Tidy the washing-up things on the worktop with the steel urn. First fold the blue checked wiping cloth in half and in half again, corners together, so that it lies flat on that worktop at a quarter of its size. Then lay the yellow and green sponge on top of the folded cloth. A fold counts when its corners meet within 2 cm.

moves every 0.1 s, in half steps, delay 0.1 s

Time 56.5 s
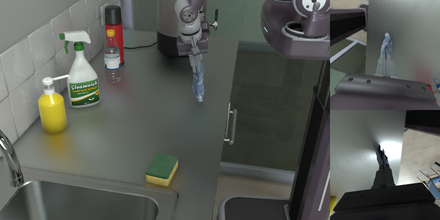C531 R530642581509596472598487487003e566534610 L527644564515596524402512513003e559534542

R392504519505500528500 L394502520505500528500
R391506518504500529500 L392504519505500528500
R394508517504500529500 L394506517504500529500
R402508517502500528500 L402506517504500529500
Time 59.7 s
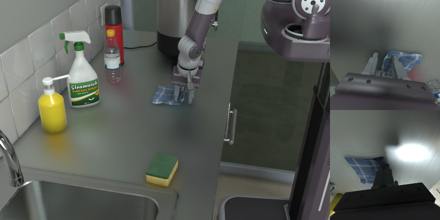C531 R524675583480595476598517487003e569560609 L523675566495597525401492512040e555556544

L500496500499498492500
L492496501
L494498500
hold
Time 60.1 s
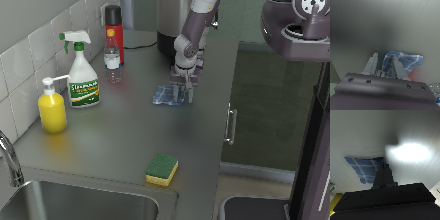C531 R524675583480595476598517487003e569560609 L522675566500597524401497511040e551556545

hold
L502500501
L500506500
L500510500
R502500501 L502508501
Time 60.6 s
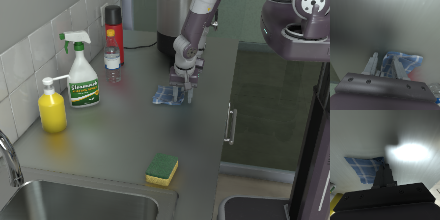C531 R524675583480595476598517487003e569560609 L522676566500597524401497511040e551557545

L502504501
L503502500
hold
hold
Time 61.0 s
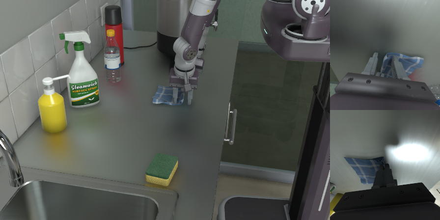C531 R524675583480595476598517487003e569560609 L522677566499597524401497511040e551558545

L500494500
L500492500
L499494502
L499500502
L499504502
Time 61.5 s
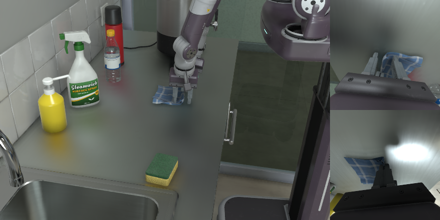C531 R524675583480595476598517487003e569560609 L521676566500597524401497511040e551557545

L500506500
hold
L503502500
hold
